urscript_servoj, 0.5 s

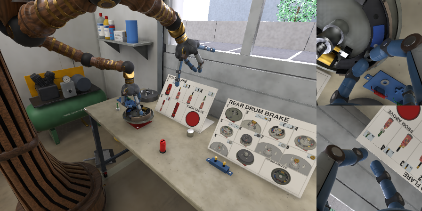R joints 78 107 -101 103 75 -58 -43, 738 -622 402, 47 -27 -84, 27 95 -16, 14, tips 0 -17 179, 146 0 157, 0 17 179, -146 0 158. L joints -4 57 -80 83 56 -91 74, 545 -251 92, -1 -6 -100, -99 14 0, 11, tips 0 15 163, 127 0 172, 0 -15 163, -129 0 171. Torso joints 452. Base. Camera -39 -1125 653, 61 64 -47, 72 -69 0
servoj([1.3569, 1.8691, -1.7634, 1.7914, 1.3018, -1.0077, -0.7553]) # right
rq_move(237) # right
set_thumb([0.000, -0.017, 0.179]) # right
set_index([0.146, 0.000, 0.157]) # right
set_middle([0.000, 0.017, 0.179]) # right
set_ring([-0.146, 0.000, 0.158]) # right
servoj([-0.0730, 0.9873, -1.3922, 1.4415, 0.9777, -1.5887, 1.2923]) # left
rq_move(241) # left
set_thumb([0.000, 0.015, 0.163]) # left
set_index([0.127, 0.000, 0.172]) # left
set_middle([0.000, -0.015, 0.163]) # left
set_ring([-0.129, 0.000, 0.171]) # left
set_torso([0.452])
set_base([0.000, 0.000, 0.0000])

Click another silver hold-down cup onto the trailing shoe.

servoj([1.3529, 1.8667, -1.7651, 1.7836, 1.3040, -1.0073, -0.7603]) # right
rq_move(236) # right
set_middle([0.000, 0.016, 0.179]) # right
servoj([-0.0791, 0.9775, -1.3953, 1.4167, 0.9687, -1.5717, 1.2799]) # left
rq_move(255) # left
set_thumb([0.000, 0.001, 0.152]) # left
set_index([0.129, 0.000, 0.171]) # left
set_middle([0.000, 0.006, 0.146]) # left
set_base([0.000, 0.000, -0.0002])
